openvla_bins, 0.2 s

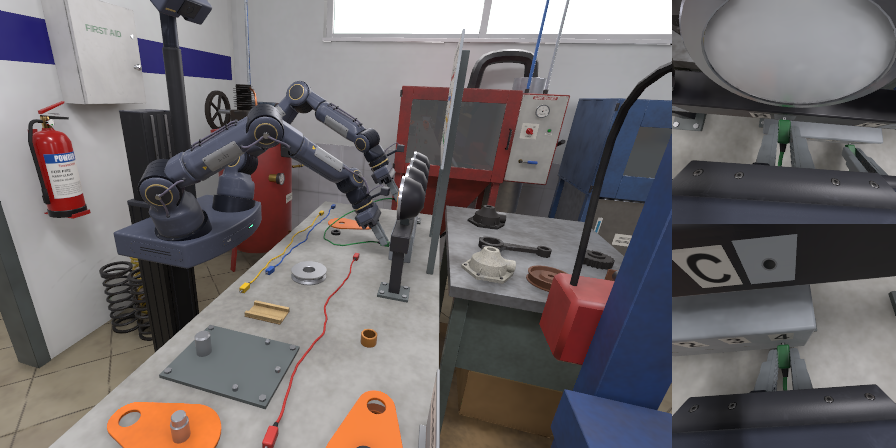R 156 53 1110, 50 85 16, -28 33 -90, 15. L 219 -97 1201, 51 85 16, -27 33 -90, 15. Base. Camera 490, 4 -93 -36

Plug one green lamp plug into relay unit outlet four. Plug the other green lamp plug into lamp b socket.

133 128 127 128 128 128 1 133 128 127 128 128 128 0 128 128 128
